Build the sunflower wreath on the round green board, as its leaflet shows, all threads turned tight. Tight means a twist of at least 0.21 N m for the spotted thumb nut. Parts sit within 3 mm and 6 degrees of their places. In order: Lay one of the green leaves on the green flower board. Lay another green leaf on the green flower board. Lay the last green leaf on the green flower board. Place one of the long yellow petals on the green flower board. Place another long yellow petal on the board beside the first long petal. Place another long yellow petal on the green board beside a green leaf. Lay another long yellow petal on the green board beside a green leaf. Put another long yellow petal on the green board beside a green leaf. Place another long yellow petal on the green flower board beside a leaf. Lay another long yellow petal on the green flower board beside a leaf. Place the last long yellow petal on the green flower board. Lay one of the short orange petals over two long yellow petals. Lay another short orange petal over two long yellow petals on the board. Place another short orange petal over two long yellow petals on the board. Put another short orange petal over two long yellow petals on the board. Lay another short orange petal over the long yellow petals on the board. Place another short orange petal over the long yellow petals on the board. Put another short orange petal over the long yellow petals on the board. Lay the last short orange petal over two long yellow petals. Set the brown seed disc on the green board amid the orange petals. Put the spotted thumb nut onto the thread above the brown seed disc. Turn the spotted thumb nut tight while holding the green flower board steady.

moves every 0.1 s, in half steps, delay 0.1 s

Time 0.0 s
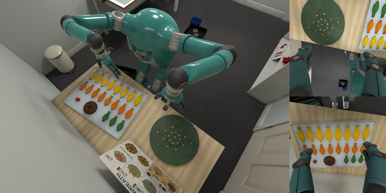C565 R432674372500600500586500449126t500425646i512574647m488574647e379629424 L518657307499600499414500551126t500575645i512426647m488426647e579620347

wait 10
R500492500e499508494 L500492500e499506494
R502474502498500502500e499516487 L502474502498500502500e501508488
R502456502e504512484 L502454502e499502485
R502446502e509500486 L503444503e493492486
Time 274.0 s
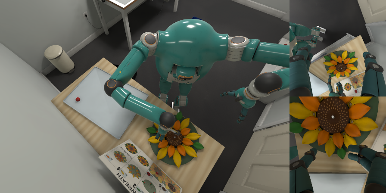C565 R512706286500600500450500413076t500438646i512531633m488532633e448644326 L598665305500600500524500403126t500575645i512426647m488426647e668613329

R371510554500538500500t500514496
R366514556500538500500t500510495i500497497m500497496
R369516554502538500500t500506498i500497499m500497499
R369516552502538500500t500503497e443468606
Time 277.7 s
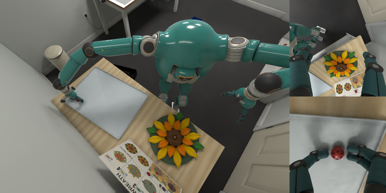C565 R356735348500600500409500542040t500471630i512528631m488528631e413642384 L598665305500600500524500403126t500575645i512426647m488426647e668614329

hold
Rt500504500i500496500m500496500
Rt500505500i500495500m500495500
Ri500495500
Rt500503500i500495500m500495500
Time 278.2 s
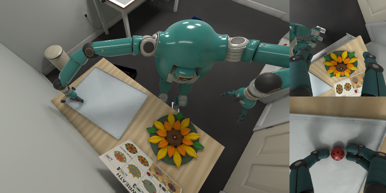C565 R356735348500600500409500542035t500474629i512525630m488525630e413642384 L598665305500600500524500403126t500575645i512426647m488426647e668614329

Ri500495500m500495500
Rt500502500i500495500m500495500
Rt500503500i500495500m500495500
Rt500498500i500495500m500501500
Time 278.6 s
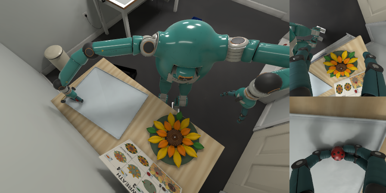C565 R356735348500600499409500542026t500477629i512520630m488520630e413643384 L598665305500600500524500403126t500575645i512426647m488426647e668614329

Rt500500499i500500499m500499499
Rt500503499i500499499m500498499
Rt500503499i500500499
Ri500499500
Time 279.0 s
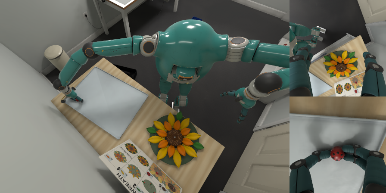C565 R356735348500600500409500542026t500476629i512518630m488520630e413643384 L598665305500600500524500403126t500575645i512426647m488426647e668614329

Rt500503500i500498500m500497500
hold
Rt500503499i500498499
R500500500m500497499
R500488500
R502474498
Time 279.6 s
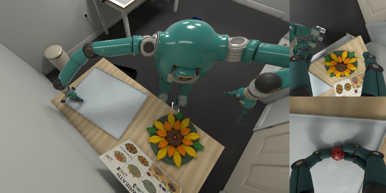C565 R356735348500600500409500542025t500477629i512518631m488519631e413642384 L598665305500600500524500403126t500575645i512426647m488426647e668614329

R507454497i500497499
R516438493
R540424485500494498500
R570426473500484498500
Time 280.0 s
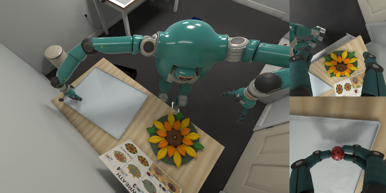C565 R357726347499600499409500542025t500477629i512518631m488519631e413635387 L598665305500600500524500403126t500575645i512426647m488426647e668614328

R597446461500466500500
R620470452500450500500t500503499
R629490447502444498500
R631498448502442498500
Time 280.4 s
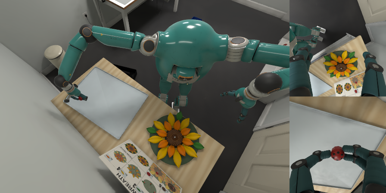C565 R377714340499600499402499520025t500477629i512518631m488519631e416623396 L598665305500600500524500403126t500575645i512426647m488426647e668614328

R633502446500440498500
R633502446500442498500
R633502446501442496500
R633502446500442498500
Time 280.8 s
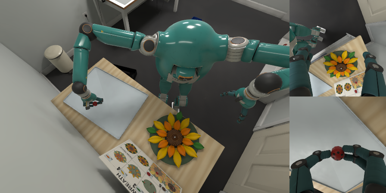C565 R405713329499600500403499477025t500477629i512518631m488519631e416622395 L598665305500600500524500403126t500575645i512426647m488426647e668614328

R631502446500442498500
R631502446500442498500e496532436
R631500448500442498500
R629498447500442498500
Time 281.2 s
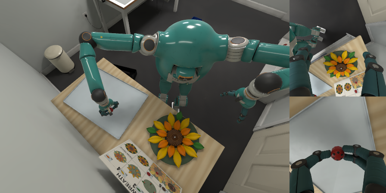C565 R434714317500600500422500438025t500477629i512518631m488519631e415628385 L598665305500600500524500403126t500575645i512426647m488426647e668613329

R630506450502442498500
R634500444500442500500
R631500446500442500500e540542390
R631500448500442498500e552536391
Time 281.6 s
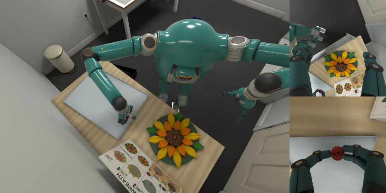C565 R462713306500600500455500411025t500477629i512518631m488519631e418638365 L598665305500600500524500403126t500575645i512426647m488426647e668613329

R631500446500442498500e564534390
R631500446498442498500e576530394
R631502448498444500500
R631500448498442500500
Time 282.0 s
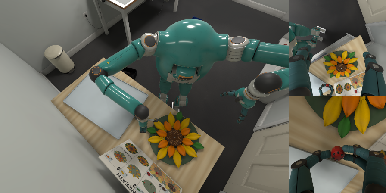C565 R490713295500600501497501400024t500477629i512518631m488519631e431645341 L598665305500600500524500403126t500575645i512426647m488426647e668613329

R631510448500442500500
R627516449500444500500m500496498
R617520455498452498500
R602522460498460498500
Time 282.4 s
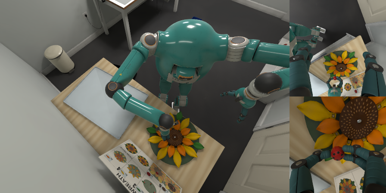C565 R518715284500600501538501408024t500477629i512518631m488519631e454650323 L598665305500600500524500403126t500575645i512426647m488426647e668613329

R570522471498478500500
R545518482
R523512491
R507508497
